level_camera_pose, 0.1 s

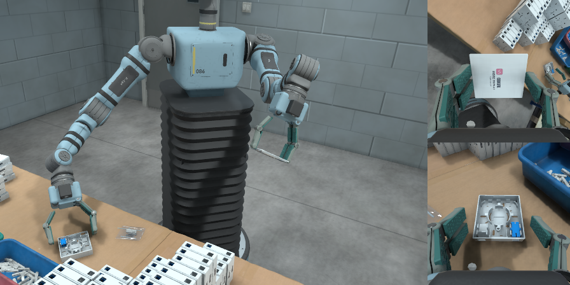R -355 671 782, 36 60 -72, -89 0 -45, 99. L 164 411 831, -36 83 -43, -90 -43 -10, 83. Camera 699, 2 43 90, 100 -4 0
R411668446536560428411500455099 L541603458464583457410457490083

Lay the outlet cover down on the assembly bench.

R412664446 L541603458464583457410457490074
